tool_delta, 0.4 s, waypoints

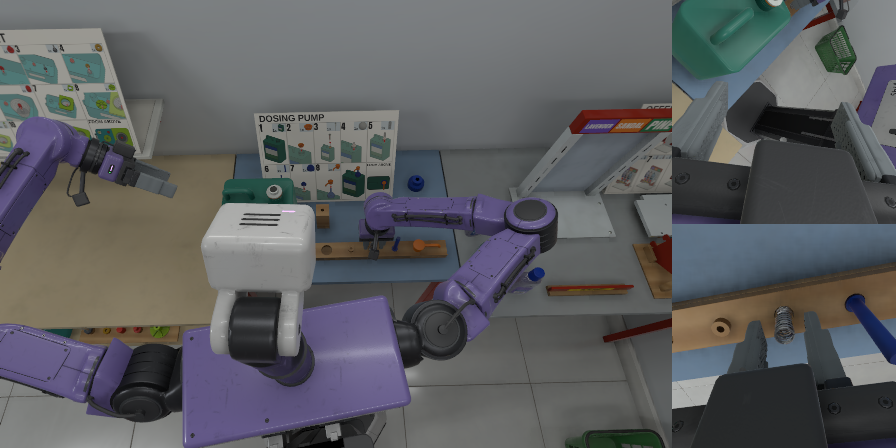R 109 1031 438, 0 100 0, 100 0 3, 35. L -369 686 434, 74 67 -1, 49 -55 -68, 94. Base. Camera 1096, 0 90 44, 100 0 0

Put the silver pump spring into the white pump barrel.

R500500503500500500500 L500500500 B500500500
